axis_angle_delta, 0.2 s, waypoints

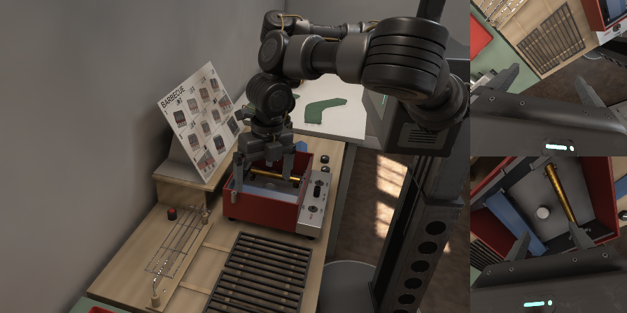R 416 2 179, 1 0 -100, -49 -87 -1, 76. L 451 388 359, 0 0 -100, -87 -50 0, 110. Base. Camera 446 1085 859, 8 -84 -53, -99 -11 2

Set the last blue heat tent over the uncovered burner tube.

right position: -1.9 -6.4 0.4; rotation: 0.00 0.04 -1.00 12.5
left position: 0.0 0.0 0.0
base: 0.0 0.0 0.0
